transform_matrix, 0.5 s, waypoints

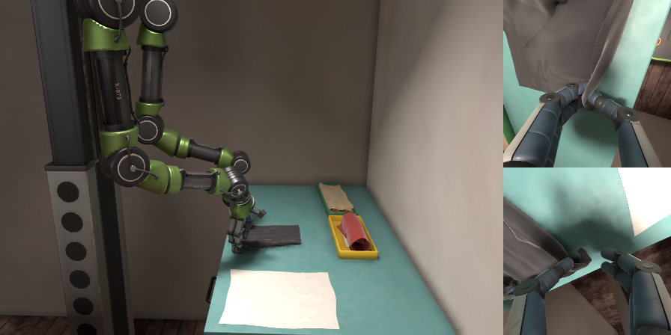R 350 61 862, -7 3 -100, -42 -91 0, 40, tips 0 -29 145, 12 28 146, -12 28 147. L 350 269 831, 37 0 -93, -93 0 -37, 0, tips 0 6 145, 12 -3 148, -12 -3 148. Base. Camera 460 -1223 1491, -6 96 -28, 100 6 -1
right matrix: 0.905 -0.421 -0.066 0.350 -0.419 -0.907 0.034 0.061 -0.074 -0.003 -0.997 0.862; gripper: 0.040; thumb: 0.000 -0.029 0.145; index: 0.012 0.028 0.146; middle: -0.012 0.028 0.147
left matrix: 0.002 -0.928 0.373 0.350 -1.000 -0.002 0.001 0.269 0.000 -0.373 -0.928 0.831; gripper: 0.000; thumb: 0.000 0.006 0.145; index: 0.012 -0.003 0.148; middle: -0.012 -0.003 0.148
base: 0.000 0.000 0.000

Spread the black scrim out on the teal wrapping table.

right matrix: 0.997 -0.062 -0.037 0.353 -0.063 -0.997 -0.034 0.029 -0.035 0.036 -0.999 0.885; index: 0.012 0.029 0.146
left matrix: 0.002 -0.928 0.373 0.349 -1.000 -0.001 0.001 0.269 -0.001 -0.373 -0.928 0.831; thumb: 0.000 -0.017 0.132; index: 0.012 0.017 0.136; middle: -0.012 0.018 0.136
